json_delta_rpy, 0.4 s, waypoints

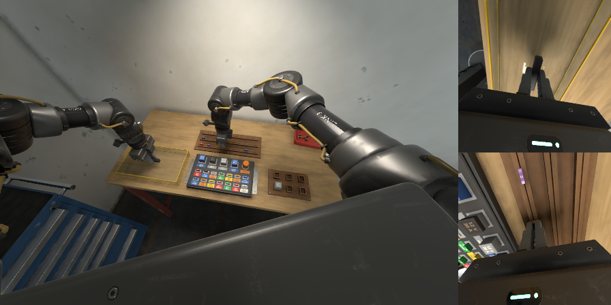R 597 -106 13, 0 0 -100, 92 -39 0, 4. L 583 249 35, 0 0 -100, 92 -39 0, 13. Base. Head -14 56. Camera 120 -17 661, 54 -14 -83, -24 -97 0

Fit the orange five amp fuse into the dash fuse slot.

{"right": {"position": {"x": -15.5, "y": 8.4, "z": 48.2}, "grip": 0.00}, "left": {"position": {"x": -0.4, "y": -0.1, "z": 1.3}, "grip": 0.00}, "base": {"forward": -0.1, "left": 0.0, "turn_left": 0.0}}
